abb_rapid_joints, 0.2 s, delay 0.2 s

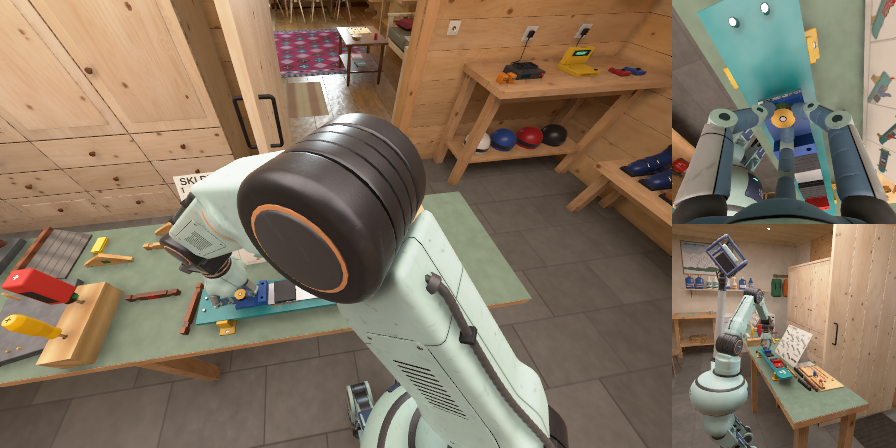R joints -51 32 97 -9 46 105, 316 408 91, 1 0 -100, 67 -74 1, 20, tips 0 -19 146, 15 9 146, -12 12 146. Torso joints 283. Base. Head -9 52. Camera 47 199 678, 61 -9 -78, -15 -99 0
MoveAbsJ [-51.4,32.2,97.4,-8.5,45.9,104.7], vmax, fine, tool0;
g_MoveTo 19.6;
Set_thumb [0.0,-19.3,145.7];
Set_index [14.5,9.0,146.1];
Set_middle [-12.2,11.8,145.6];
Set_torso [283.4];
Set_base [0.0,0.0,0.0];
Set_head [-8.6,51.6];

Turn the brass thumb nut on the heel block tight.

MoveAbsJ [-51.5,31.9,97.3,-8.5,46.3,105.4], vmax, fine, tool0;
g_MoveTo 24.3;
Set_thumb [0.0,-22.9,145.9];
Set_index [17.8,10.4,146.4];
Set_middle [-15.0,13.5,145.8];
Set_base [-0.1,0.1,0.0];
